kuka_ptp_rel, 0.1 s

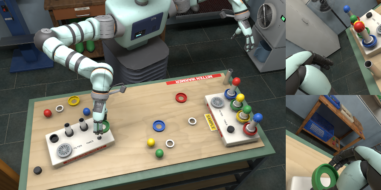R joints 119 100 -104 108 95 -89 106, 528 -462 1004, 2 -3 -100, 71 -70 3, 49, tips 12 7 105, 20 68 106, 6 68 105. L joints 103 91 -65 118 -123 92 -153, 514 270 1072, 0 0 -100, -100 0 0, 81, tips 13 10 103, 18 -89 104, 3 -90 105. Torso joints 173. Base. Camera 1020 -585 1806, -52 33 -79, 53 85 0

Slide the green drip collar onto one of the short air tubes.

R: PTP_REL {A1 0.09, A2 3.11, A3 0.59, A4 0.76, A5 0.08, A6 -1.57, A7 -0.50}
R: GRIP(33.9)
